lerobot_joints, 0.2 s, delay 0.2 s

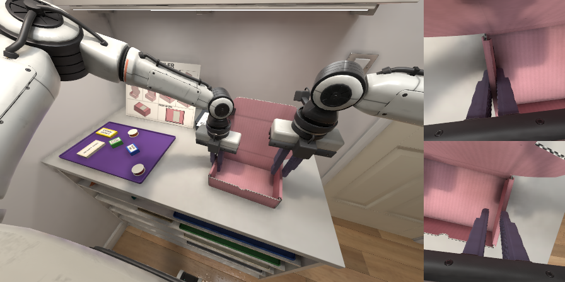R joints 101 31 -92 105 96 -88 73, 442 -93 105, 8 2 -100, 2 -100 -2, 20. L joints 115 21 -126 98 111 -63 61, 458 102 25, 0 0 -100, -7 -100 0, 9. Torso joints 328. Base. Head 17 43. Camera 149 25 452, 70 22 -68, 30 -95 0
{"right_j1.pos": 101.4, "right_j2.pos": 30.5, "right_j3.pos": -92.4, "right_j4.pos": 105.4, "right_j5.pos": 96.0, "right_j6.pos": -88.4, "right_j7.pos": 73.4, "right_grip.pos": 16, "left_j1.pos": 114.6, "left_j2.pos": 20.9, "left_j3.pos": -125.6, "left_j4.pos": 97.9, "left_j5.pos": 111.4, "left_j6.pos": -62.8, "left_j7.pos": 60.7, "left_grip.pos": 7, "t1.pos": 327.6, "forward.pos": 0.0, "left.pos": 0.0, "turn_left.pos": 0.0, "pan.pos": 17.3, "tilt.pos": 43.0}

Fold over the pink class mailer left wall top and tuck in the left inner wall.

{"right_j1.pos": 103.6, "right_j2.pos": 30.1, "right_j3.pos": -92.3, "right_j4.pos": 118.8, "right_j5.pos": 83.8, "right_j6.pos": -80.6, "right_j7.pos": 72.6, "right_grip.pos": 11, "left_j1.pos": 114.7, "left_j2.pos": 21.0, "left_j3.pos": -125.5, "left_j4.pos": 97.9, "left_j5.pos": 111.5, "left_j6.pos": -62.8, "left_j7.pos": 60.7, "left_grip.pos": 6, "t1.pos": 326.8, "forward.pos": 0.0, "left.pos": 0.0, "turn_left.pos": 0.0, "pan.pos": 17.2, "tilt.pos": 43.0}
